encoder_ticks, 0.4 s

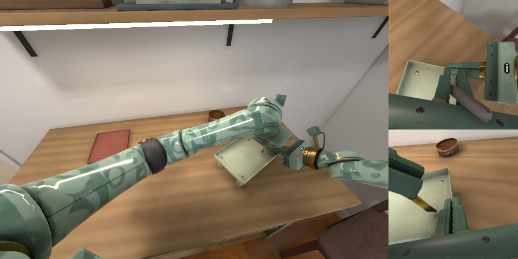R joints 103 43 -127 91 44 12 -142, 619 -132 64, 50 73 -47, 82 -57 -1, 2. L joints 70 -1 -59 85 57 -95 -120, 595 -112 131, 55 -37 -75, -57 -82 -2, 10. Torso joints 258. Base. Head 19 43. Camera 178 27 497, 69 24 -68, 32 -95 0
3223,2535,603,3083,2546,2186,431,2,2840,2031,1380,3016,2701,971,679,10,258,0,0,2048,2264,2538

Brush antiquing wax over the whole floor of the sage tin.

3229,2530,596,3082,2547,2186,438,0,2843,2068,1392,3014,2724,1003,640,0,257,0,0,2048,2263,2538
